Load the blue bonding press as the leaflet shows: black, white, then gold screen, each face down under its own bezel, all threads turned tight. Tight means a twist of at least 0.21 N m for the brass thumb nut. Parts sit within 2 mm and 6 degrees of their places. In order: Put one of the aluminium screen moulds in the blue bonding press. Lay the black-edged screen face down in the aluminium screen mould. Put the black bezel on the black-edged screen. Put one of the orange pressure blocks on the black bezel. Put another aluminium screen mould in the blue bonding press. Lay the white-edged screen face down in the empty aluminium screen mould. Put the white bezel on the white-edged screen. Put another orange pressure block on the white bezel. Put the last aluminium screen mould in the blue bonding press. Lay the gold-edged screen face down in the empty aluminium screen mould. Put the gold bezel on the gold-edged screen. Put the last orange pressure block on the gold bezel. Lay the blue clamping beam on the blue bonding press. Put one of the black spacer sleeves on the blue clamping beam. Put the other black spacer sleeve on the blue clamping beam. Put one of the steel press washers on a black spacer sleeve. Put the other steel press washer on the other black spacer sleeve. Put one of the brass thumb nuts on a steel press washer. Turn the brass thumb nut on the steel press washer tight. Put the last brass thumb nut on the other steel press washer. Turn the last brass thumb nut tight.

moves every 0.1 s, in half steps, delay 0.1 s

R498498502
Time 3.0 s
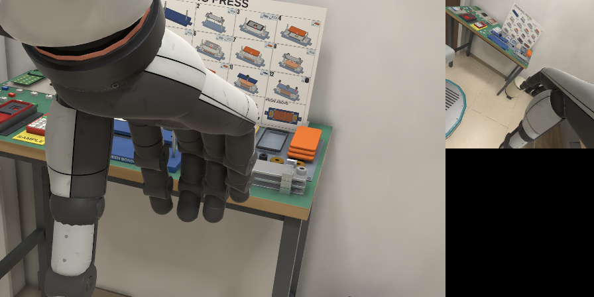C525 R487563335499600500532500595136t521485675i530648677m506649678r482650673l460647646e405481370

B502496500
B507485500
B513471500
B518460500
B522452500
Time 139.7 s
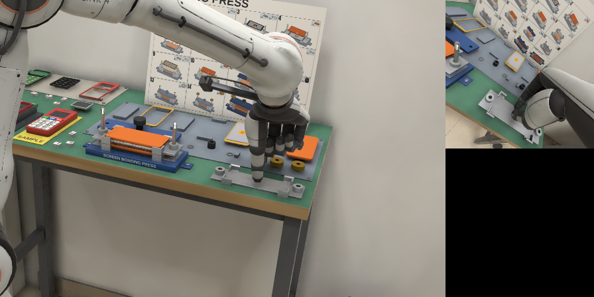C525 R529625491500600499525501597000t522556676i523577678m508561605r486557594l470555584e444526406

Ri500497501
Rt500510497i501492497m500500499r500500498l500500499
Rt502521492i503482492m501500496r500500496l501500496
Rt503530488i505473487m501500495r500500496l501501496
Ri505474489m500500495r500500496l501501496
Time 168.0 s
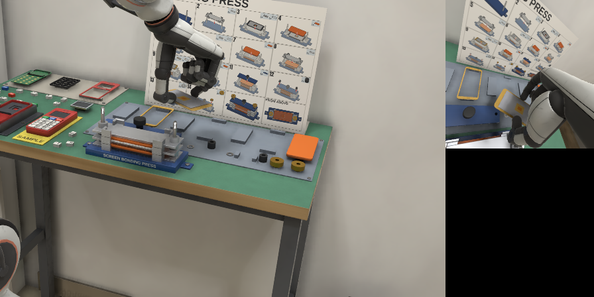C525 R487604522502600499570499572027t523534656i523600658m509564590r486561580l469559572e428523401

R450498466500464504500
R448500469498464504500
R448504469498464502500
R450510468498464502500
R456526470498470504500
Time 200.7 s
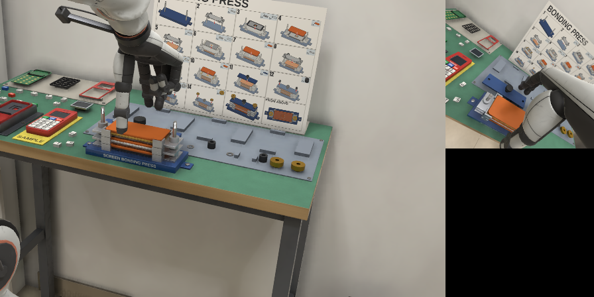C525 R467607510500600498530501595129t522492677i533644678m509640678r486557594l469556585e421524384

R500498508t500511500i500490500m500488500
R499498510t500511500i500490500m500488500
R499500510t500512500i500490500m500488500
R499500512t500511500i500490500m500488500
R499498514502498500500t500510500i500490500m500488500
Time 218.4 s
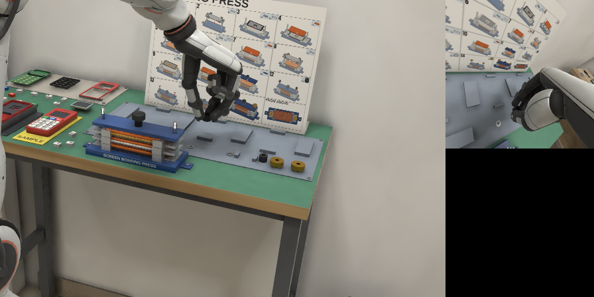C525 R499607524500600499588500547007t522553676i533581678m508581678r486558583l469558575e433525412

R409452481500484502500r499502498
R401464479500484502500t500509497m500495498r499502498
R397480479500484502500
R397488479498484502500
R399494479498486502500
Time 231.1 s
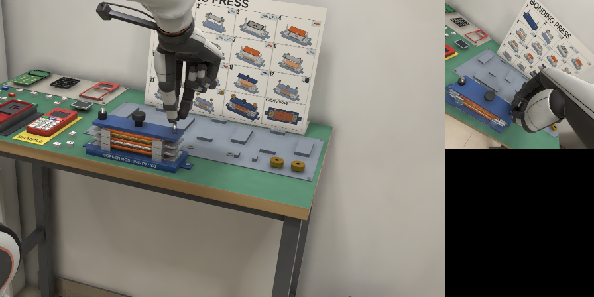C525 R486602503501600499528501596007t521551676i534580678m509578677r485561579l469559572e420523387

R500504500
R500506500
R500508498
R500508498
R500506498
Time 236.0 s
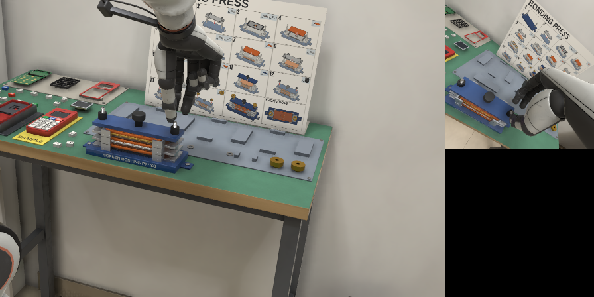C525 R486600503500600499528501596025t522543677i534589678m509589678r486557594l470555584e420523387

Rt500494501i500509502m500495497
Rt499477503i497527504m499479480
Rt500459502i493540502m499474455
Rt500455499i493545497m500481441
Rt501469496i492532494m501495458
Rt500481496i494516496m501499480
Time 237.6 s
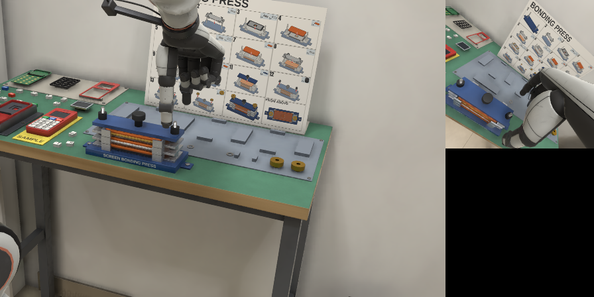C525 R487600505500600499524501597070t521503677i521626678m509562606r486557594l470555585e422523390

R509500520500484500500t500511500i500489497
R509500522500484500500t500509499i500488488
R509502520500484500500t500509494i502488480
R509504520502484500500t500510486i502490483
R509504520502484500500t501508484i502490491
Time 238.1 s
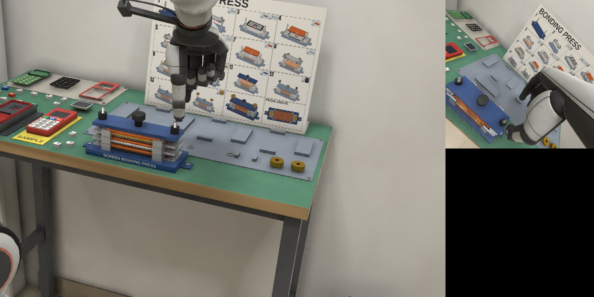C525 R489601511500600498510502599044t521519676i522607670m509562606r486557594l470555585e428523398

R507506520500484500500t500503492i501490498
R507506520500484500500t501506491i500494500
R507508520502484500500t502510494i501495500
R509510518502484502500t502511495i501496500
R509512516500484502500t501508498
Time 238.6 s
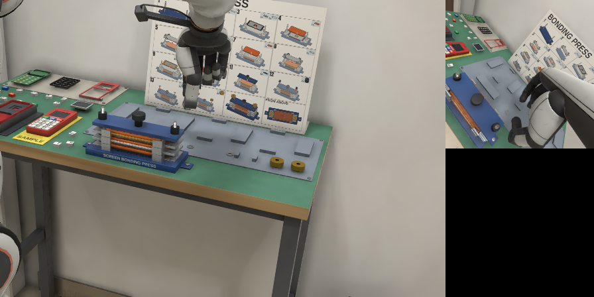C525 R491603517501600499493501600022t523534656i524593657m509562606r486557594l470555585e434524405

R507514516500484500500
R505514516500484500500
R505516512502484500500t500501500
R506518510502484500500
R504518508500484500500t500502500
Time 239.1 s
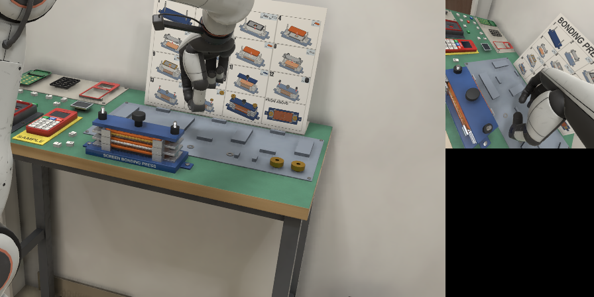C525 R493607521501600499477501597013t524542654i525590657m509562606r486557594l470555585e440526412

R502520508500484500500t501500500i500498499m500500499r500500499
R502524506500484500500t500501500i499500499m500501500
R502526504500484500500t500501500m500501500
R502532502500488500500m500500501
R502538502
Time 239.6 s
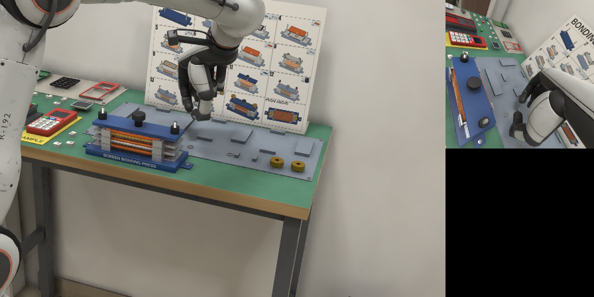C525 R494613524501600499462502593012t524543655i525590656m509562605r486557594l470555584e445529418

R500538500
R498536498
R498530498
R500526498
R500524498
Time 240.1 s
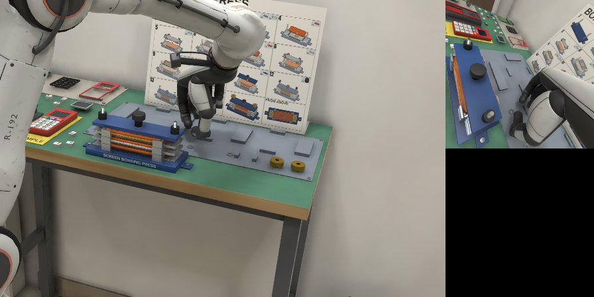C525 R494623524501600498460502592011t524544654i525590656m509562606r486557594l470555584e447530420

R500520498
R498512498
R500506498
hold
hold
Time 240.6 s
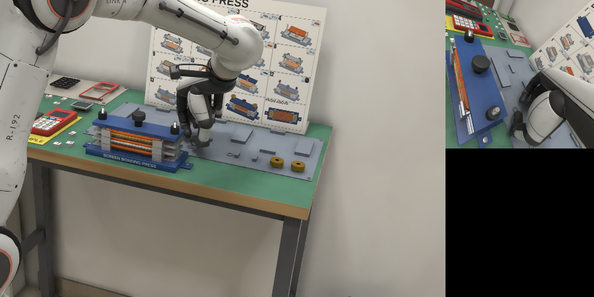C525 R494628524501600499460502592011t524544654i525590656m509562606r486557594l470555584e448531421

hold
hold
R498498498
hold
R498496498
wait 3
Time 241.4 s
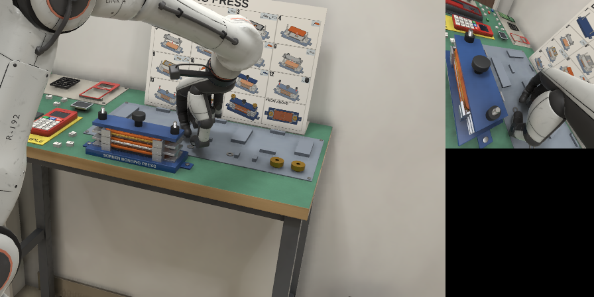C525 R494628524501600499460502592011t524544654i525590656m509562606r486557594l470555584e448531421

R498506498500498502500
R498512498
R500516498
R500512498
R498508498
R498504498
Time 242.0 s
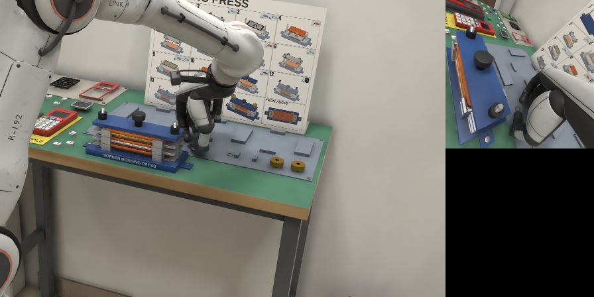C525 R494631524500600499460501591011t524544654i525590656m509562606r486557594l470555584e449531422

R498502498
Ri500500501
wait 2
Rt500505500i500496501
hold
Ri500496500
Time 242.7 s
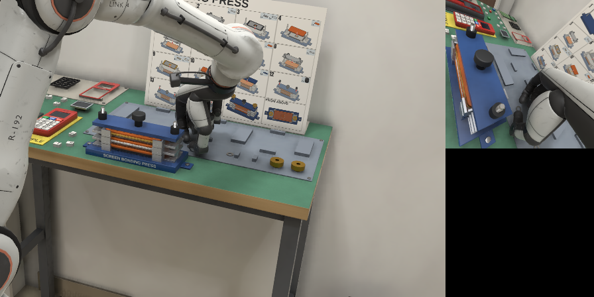C525 R494632524500600499460501592007t524546655i525588656m509562606r486557594l470555584e449531422

Rt500503500i500495500
hold
Rt500503500i500496501
Rt500503500i500496501
Rt500503500i500496501
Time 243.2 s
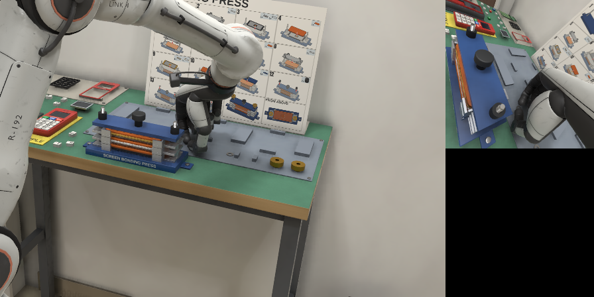C525 R494632524500600499460501591000t524551655i526582656m509562606r486557594l470555584e449531422

Rt500499500i500499500
Rt501502498i501498498m500500498r500500498l500501499
Rt501504497i501496497m500499495r500500496l501501496
Ri500497499r500500496
Ri500496499m500500495r500500496l501501496
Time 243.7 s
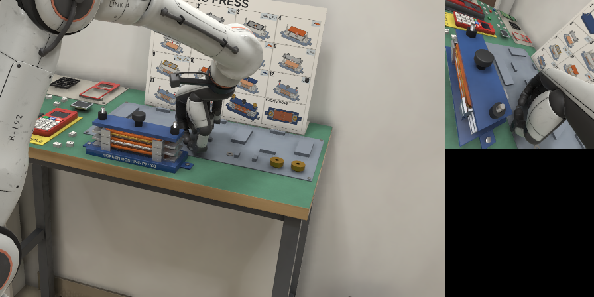C525 R494632524500600499460501591000t525550654i526581656m509561602r486557591l470556582e449531422

R500498498m500500495r500500496l501501496
Rr500501496
R500496498m500500496r500501496l500501497
R500488498m500500496r500501496l500501497
R500478498t500504499i501497499m500500496r500501496l500501497
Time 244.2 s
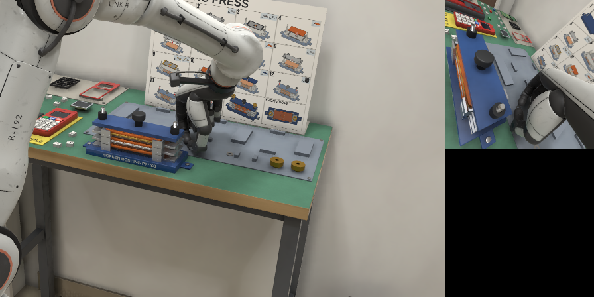C525 R494632524500600499460501591000t525551654i526581657m509561596r486558585l470557577e449531422

R498466498t499502499i500498499m500502498r500502498
R496452498500502500500m500502501r500501501l500500501
R486438495500504500500m500501503l501499502
R472426491500508500500r499500503l501499503
R451424488500508500500
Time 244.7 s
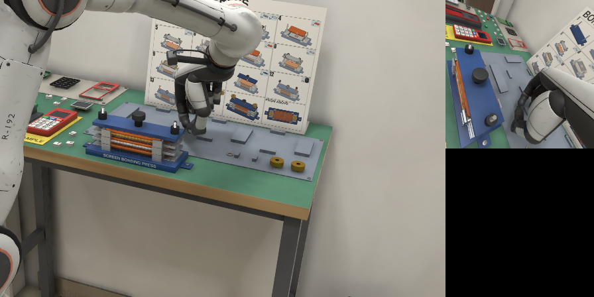C525 R492620523500600499462501592000t524551654i526581657m509563594r486559584l470558576e446529419

R431430485500508500500m500500501
R415444482500508500500t501503499i501497498r500500499
R407458479500508500500i501496498m500500499r500500498l500500499
R405474479500508500500m500501497r500501497l500501498
R401482479500510500500t500504499m500501496r500501497l500501497
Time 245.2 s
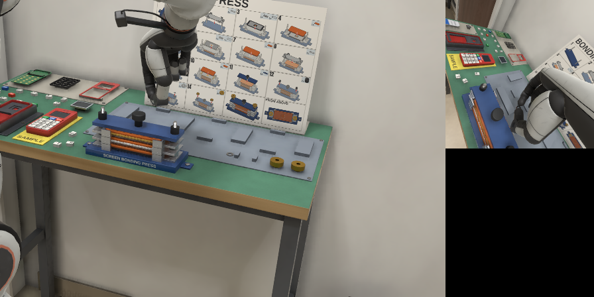C525 R471604519501600499470501595000t525551654i526581657m509562595r486559584l469557577e432524405

R407490479500508502500t500504498m500501496r500501497l500501497
R417498480500506502500t500505498i501495498r500501497
R437510485l500501498
R460522492500502502500
R480524495
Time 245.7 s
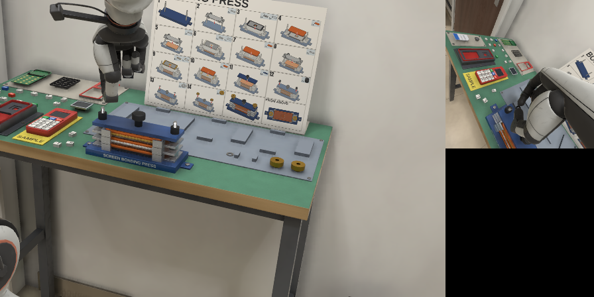C525 R450604515501600499476501597000t525551655i526581657m509564590r486560580l469559573e423523390

R492514496i500496498m500500499
R500502498500500500500t500504499m500500501r500500501l501499501
Rt499502499i500497498m500499503r500499502l501499502
Rm500499504r500499504l501499503
Rm500499504l501499503
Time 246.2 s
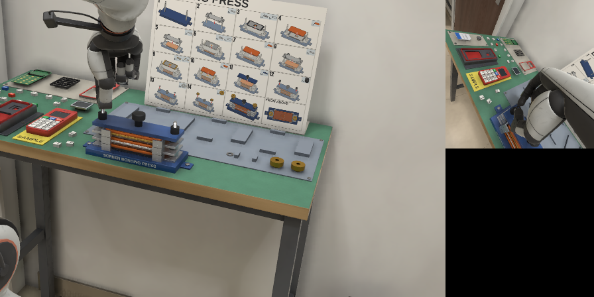C525 R448607515501600499476501597000t524550655i526581657m509563592r486560581l469558574e423523389

Rt500503499m500500503r500499503l501499503
hold
R500500500
R502500500
hold
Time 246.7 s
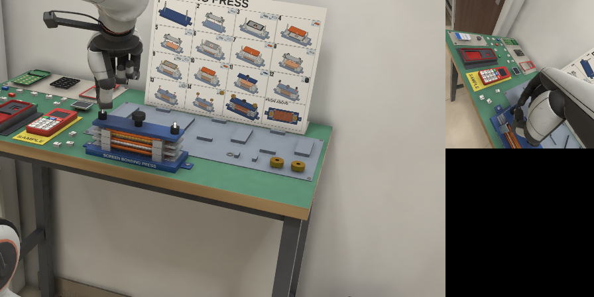C525 R448607515501600499476501597000t524550655i526581656m509563595r486559585l469557577e423523389

hold
hold
R500500500498500502500
R500502500
R500504500
R500504500
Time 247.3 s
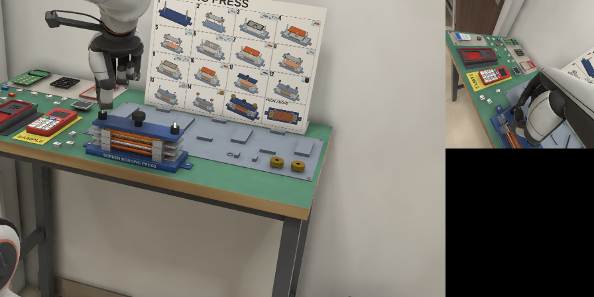C525 R448607515500600498476502597000t524550655i526581656m509563595r486559585l469557577e424523390

R500504500
R500506498
R500506498
hold
hold
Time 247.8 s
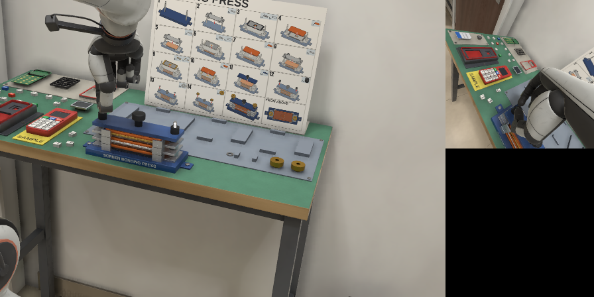C525 R448609515500600498476502597000t524550655i526581656m509563595r486559585l469557577e424523391

hold
R500506498
R500510498
R502510500
R502508500
hold
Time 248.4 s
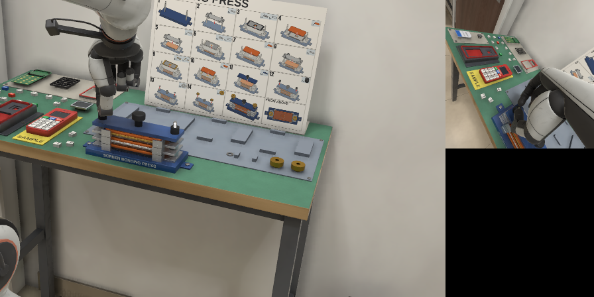C525 R448611515500600498476502597000t524550655i526581656m509563595r486559585l469557577e424523391

R500500498
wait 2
Rt500502499i500499500m500500501
Rt500501500i500499500m500500501
Rt500499500i500501500m500500499
Rt500498500i500502500m500500499
Rt500497500i500503500
Rt500496500i499504500
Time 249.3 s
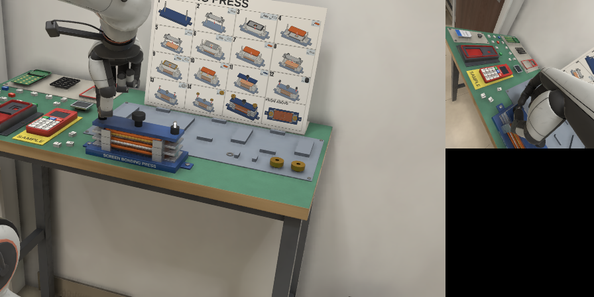C525 R448612515500600498476502597002t524549655i526582656m509562595r486559585l469557577e424523391

Rt500495500i499506500m500500503r500500503l500499502
Ri499505500m500499507r500500504
Rm499499508r500501505l500500502
Rm499500506r500500503l501500502
Rr500500503l501500502
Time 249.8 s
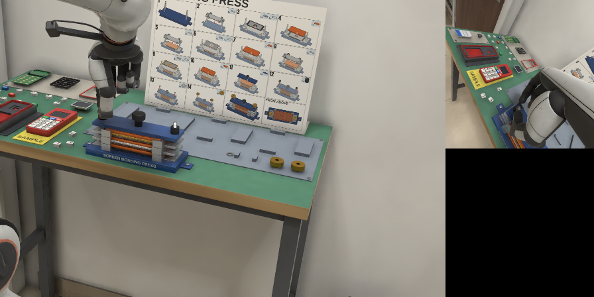C525 R448612515500600498476502597010t524544655i525589657m509561602r486559590l469557580e424523391

Rm500501502l500500502
R500492498r500499502l500500502
R500478498m500500502l500500502
R514464499500502500500r500499501
R536460500498506500500r500499501l501499502
R562468503498510500500
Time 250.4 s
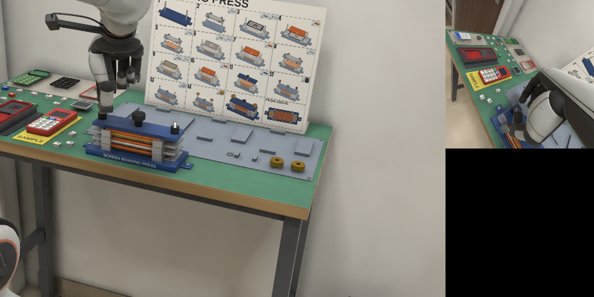C525 R448609515500600498476502597011t524544655i525590657m509561605r486558593l469556583e424523391

R588484504500516500500
R602496505500520500500
R610500504500522500500
R608502505500522498500
R608504505502522496500
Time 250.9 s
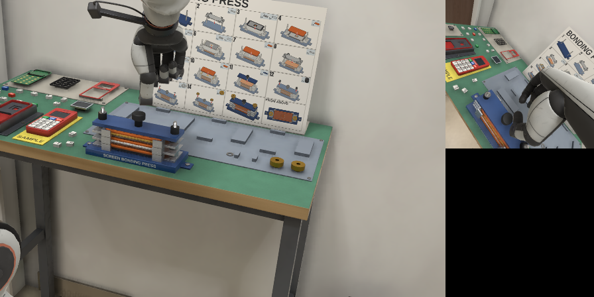C525 R472603516498600498492502600011t524544655i525590657m509561605r486557594l470555584e427523397

R608508505502522496500
R608516505500522498500
R602530505500522498500
R596544505502522496500
R580558504502522496500
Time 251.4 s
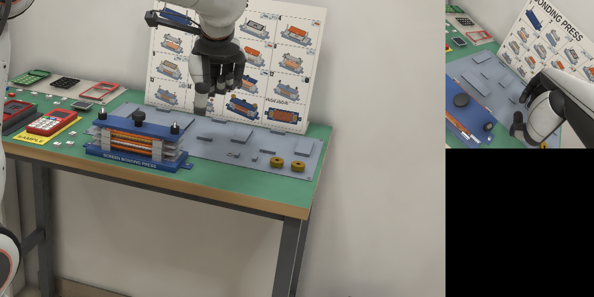C525 R498606517498600498510502599011t524544655i525590657m509561605r486557594l470555584e437525407

R562574503502520496500
R540576502502516496500
R518566499
R504546500502504496500
R500524500
